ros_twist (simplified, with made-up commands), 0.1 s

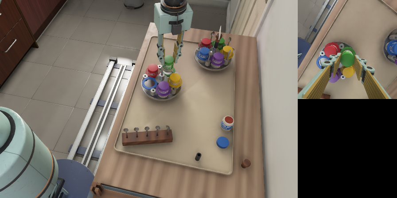R 548 -504 966, 0 0 -100, 45 -89 0, 44. Camera -180 -590 1684, 57 13 -81, 23 -97 0

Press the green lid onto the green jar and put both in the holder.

twist: {linear: {x: -0.001, y: 0.001, z: -0.059}, angular: {x: 0.00, y: 0.00, z: 0.00}}
gripper: {position: 0.035}
